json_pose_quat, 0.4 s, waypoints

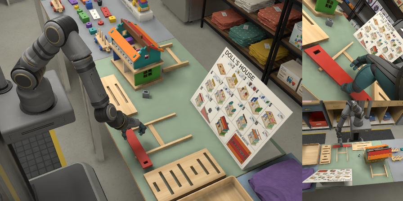R 357 -265 59, -1 1 -100, 100 0 -1, 51, tips 12 7 104, 20 72 105, 5 71 105. Base. Camera 34 -1074 1103, 32 64 -70, 90 -45 0
{"arm": {"position": [0.357, -0.265, 0.059], "rotation": [0.007, -0.709, -0.706, 0.001], "gripper": 0.051, "thumb": [0.012, 0.007, 0.104], "index": [0.020, 0.072, 0.105], "middle": [0.005, 0.071, 0.105]}, "base": [0.000, 0.000, 0.000]}

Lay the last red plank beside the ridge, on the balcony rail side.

{"arm": {"position": [0.357, -0.269, 0.024], "rotation": [0.000, -0.708, -0.706, -0.001], "gripper": 0.052, "middle": [0.005, 0.072, 0.105]}}
